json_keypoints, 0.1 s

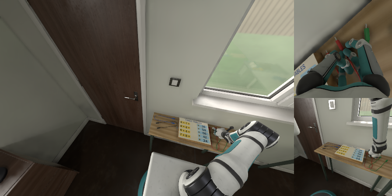R 630 -393 23, 64 -6 -77, -76 7 -64, 13, tips 0 28 100, 23 -8 147, 7 3 143, -7 3 143, -23 -8 147. Base. Camera 19 204 1017, 65 17 -74, 25 -97 0
{"arm": {"points": [553.0, -386.2, 114.5, 642.5, -394.0, 33.3, 617.4, -391.8, 12.2], "thumb": [0.0, 27.7, 99.8], "index": [23.3, -7.7, 147.0], "middle": [7.0, 3.2, 142.7], "ring": [-7.1, 3.2, 142.7], "little": [-23.3, -7.7, 147.0]}, "base": [0.0, 0.0, 0.000]}

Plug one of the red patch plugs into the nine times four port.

{"arm": {"points": [553.0, -386.1, 114.6, 637.6, -393.5, 29.2, 622.4, -392.1, 16.3], "thumb": [0.0, 27.5, 99.6], "index": [23.8, -8.1, 147.0], "middle": [-0.9, 2.9, 139.7], "ring": [1.5, 2.6, 139.3], "little": [-23.8, -8.1, 147.0]}}
